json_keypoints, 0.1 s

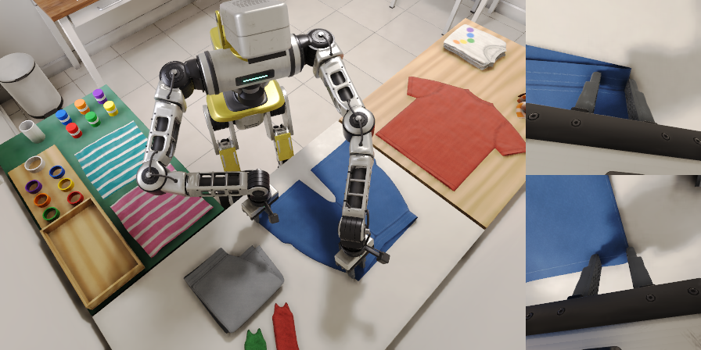R 401 -79 17, 0 0 -100, 43 -91 0, 36. L 656 140 17, 28 13 -95, 43 -90 0, 35. Base. Camera 864 -177 1061, -50 12 -86, 29 96 -3
{"right": {"points": [400.3, -79.1, 137.1, 388.7, -53.3, 17.2, 412.5, -103.9, 17.0]}, "left": {"points": [622.7, 124.2, 131.2, 668.4, 115.4, 17.2, 644.5, 165.5, 17.2]}, "base": [0.0, 0.0, 0.000]}

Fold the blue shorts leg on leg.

{"right": {"points": [401.4, -79.1, 134.6, 389.6, -53.3, 14.7, 413.5, -104.0, 14.5]}, "left": {"points": [623.0, 124.5, 128.6, 668.5, 115.4, 14.5, 644.8, 165.4, 14.5]}}
